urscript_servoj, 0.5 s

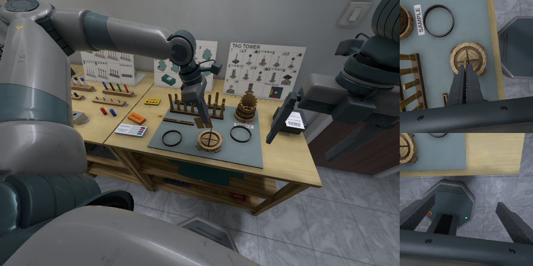R joints 108 35 -75 130 -62 99 -81, 399 -130 244, 0 0 -100, 0 -100 0, 128. L joints 115 48 -107 125 106 -65 -7, 496 151 151, 5 -28 -96, -98 -17 0, 3. Torso joints 600. Base. Camera 127 29 521, 60 24 -76, 37 -93 0
servoj([1.8890, 0.6138, -1.3157, 2.2672, -1.0855, 1.7270, -1.4151]) # right
rq_move(0) # right
servoj([2.0089, 0.8384, -1.8692, 2.1896, 1.8546, -1.1416, -0.1146]) # left
rq_move(249) # left
set_torso([0.600])
set_base([0.000, 0.000, 0.0000])

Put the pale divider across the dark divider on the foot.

servoj([1.8903, 0.6145, -1.3143, 2.2660, -1.0834, 1.7277, -1.4163]) # right
servoj([1.9676, 0.8453, -1.8757, 2.2189, 1.8049, -1.0632, -0.0888]) # left
rq_move(254) # left
set_torso([0.599])
set_base([0.000, 0.000, -0.0001])
